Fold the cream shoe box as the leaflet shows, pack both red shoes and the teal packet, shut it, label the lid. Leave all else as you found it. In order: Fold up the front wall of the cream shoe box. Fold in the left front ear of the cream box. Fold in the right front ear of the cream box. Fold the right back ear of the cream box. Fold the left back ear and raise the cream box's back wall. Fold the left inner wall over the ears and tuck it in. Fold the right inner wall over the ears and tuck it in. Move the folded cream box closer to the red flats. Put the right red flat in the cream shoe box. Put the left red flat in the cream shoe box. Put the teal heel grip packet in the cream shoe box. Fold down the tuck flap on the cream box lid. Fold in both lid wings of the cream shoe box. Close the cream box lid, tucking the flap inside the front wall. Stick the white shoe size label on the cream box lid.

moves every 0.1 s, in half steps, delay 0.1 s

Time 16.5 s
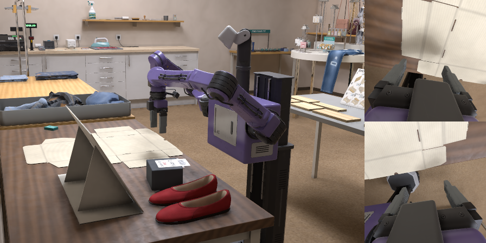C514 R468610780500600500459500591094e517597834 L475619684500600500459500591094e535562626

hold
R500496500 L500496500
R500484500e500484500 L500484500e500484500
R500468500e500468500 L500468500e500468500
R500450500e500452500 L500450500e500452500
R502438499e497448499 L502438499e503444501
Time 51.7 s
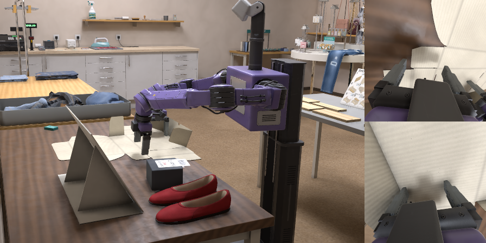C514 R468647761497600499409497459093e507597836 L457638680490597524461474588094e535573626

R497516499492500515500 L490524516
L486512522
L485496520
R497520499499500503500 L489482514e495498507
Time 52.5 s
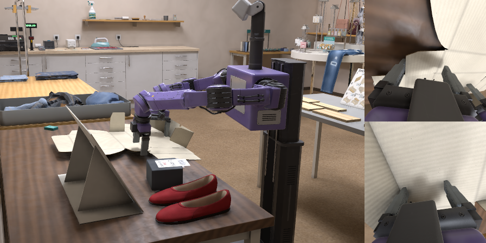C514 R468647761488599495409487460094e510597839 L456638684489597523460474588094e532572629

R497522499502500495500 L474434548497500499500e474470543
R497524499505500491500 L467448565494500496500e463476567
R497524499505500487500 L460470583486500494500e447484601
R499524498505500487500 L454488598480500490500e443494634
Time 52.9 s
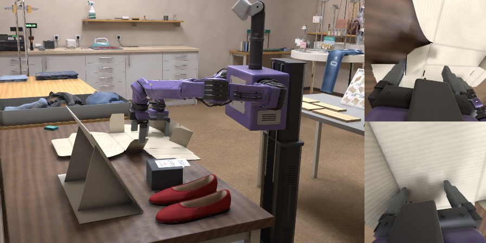C514 R468647761491600496409491460094e509597838 L453627689490597522460475588094e529567635

R499524498504500489500 L452512603477500489500
L453532600478500491486
L458552587483500493500
R499522498500500500500 L466566572489500496482
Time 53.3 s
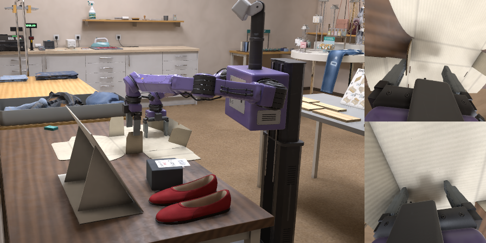C514 R468648761500600500408500460093e506596835 L445627707496599510459490591083e519568660

L474578548
L483584530498500501485
L487582515
L490570507500500500490
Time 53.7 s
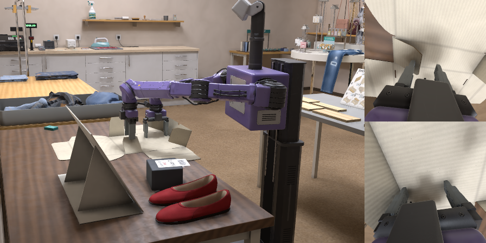C514 R468648761500600500408500460093e506597835 L441638717499600505459495591050e518577682

L494524492
L498472477
L501444462500500500488
L504428440498500501500e491442402
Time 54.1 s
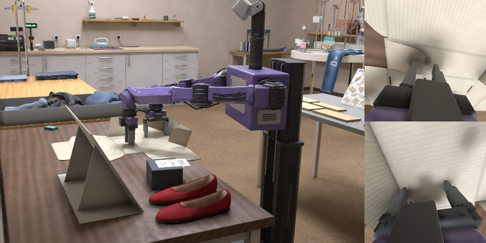C514 R468648761500600500408500460093e506597835 L441644717498600504459495591040e519581684

L513434421495500498484e499450401
L519452397494500496500e507458390
L527474381493500495493e519466382
L523496396
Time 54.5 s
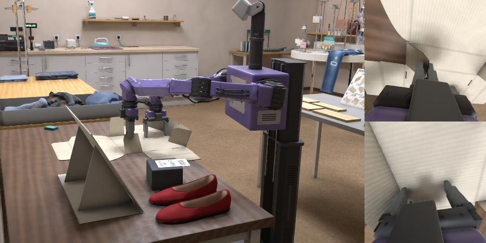C514 R468648761500600500408500460093e506597835 L443631706498600503459497591013e518571667

L509518427
hold
R497522499
hold
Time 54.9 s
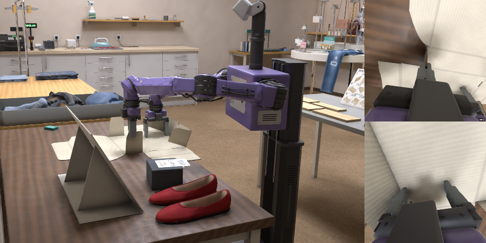C514 R468647761500600500408500460093e506597835 L447629693500600501460499591003e520568655

hold
L498508501498500501497
L501506502
L512500506496500502500
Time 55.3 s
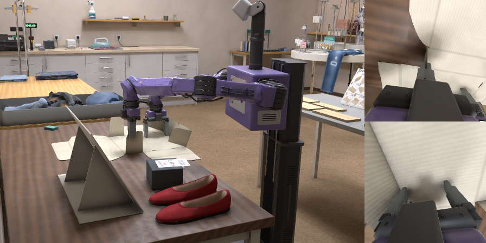C514 R468648761500600500408500460093e506597835 L446630693500600500459500591002e520568655

L521494512497500504505
L536488518497500504500
L548482526499500503500
L560484533500500504500e521468461
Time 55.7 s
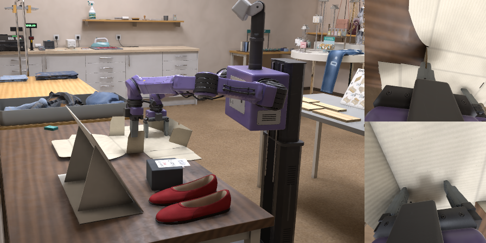C514 R468648761500600500409500459093e506597835 L448629693496600498459500591002e522565651

L570488540500502504505e522470463
L576502543499504507500e521474465
L579514544498504505500e518476473
L579530544500504504500e515484480
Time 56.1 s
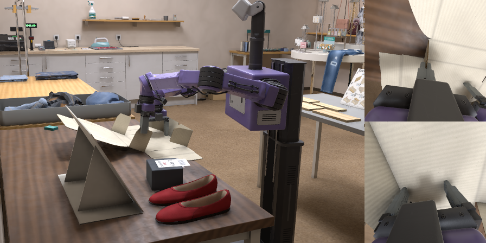C514 R468648761500600500409500458093e506597835 L460626698489599494457501590003e526558645

L573542540499504503500e509492487
L564554536501504502500
L552560530500504500500
L539558521501504497500
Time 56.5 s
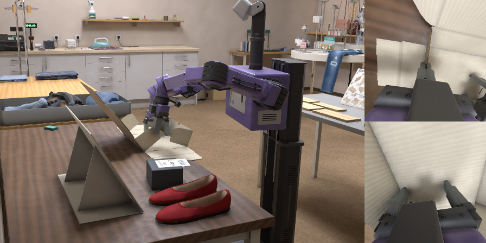C514 R468648761500600500409500458093e506597835 L472628704481598491458500591003e528554642

L524554513501504497500
L510542506
hold
hold
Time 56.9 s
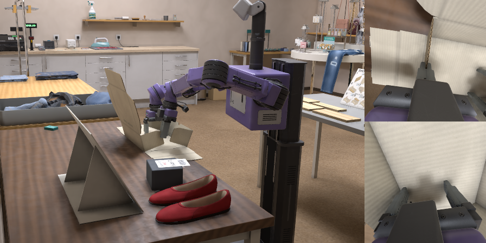C514 R468648761500600500409500458093e506597835 L479634707478597491459499591003e528554643

hold
hold
L492518497501500497490
L497524499
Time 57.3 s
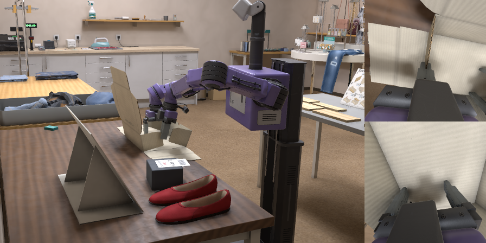C514 R468648760500600500409500460093e506597835 L479635707480598491460500592003e528554643

R495516503497500499500 L503532501
R482486500488500494500 L503532501
R470452501474500488500e510492515 L500526500
R470432521457500481500
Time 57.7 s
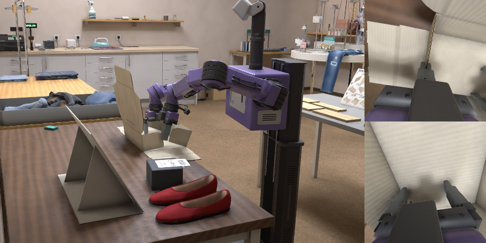C514 R468647761501600498409500459093e506597835 L480637708478597491460500591003e528554643

R487432542447500477500
R497458553449500478500
R493486546458500482500
R483516524474500488500
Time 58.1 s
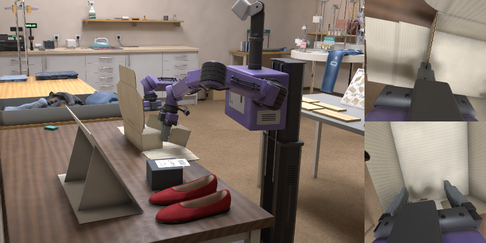C514 R465638765511596476409500459094e513594844 L480638708479597491460500591002e528555643

R478532504
R473538486
R470538479
R469532477e479526470
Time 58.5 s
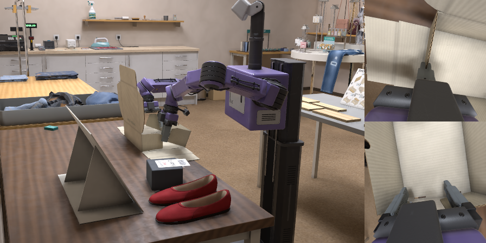C514 R462640769517590461409500459094e515595845 L480638708480597491460500591002e528555643

R474534479 Le496514497
R481534474 L499512503
R486536471 L500516504502498495500
R491542476 L501518506
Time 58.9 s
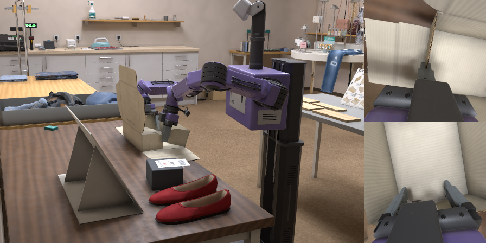C514 R458642765516591463408500460094e511597840 L480638707479597491460500592002e528556643

R493548486 L503520507
L501520511
R496540495 L497516517504500489514
L492504520
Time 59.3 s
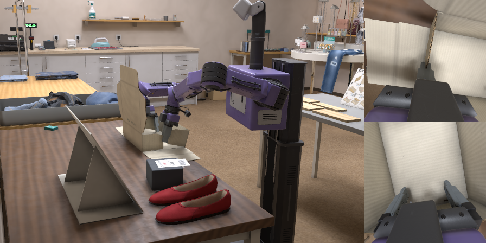C514 R457644763517592464408501460094e510598838 L481638707477597490460500592002e527555643

L486484518
L488444512505498493496e507484497
R505532497 L497416504509500491500e520472482
L518396482512500488500e538464455
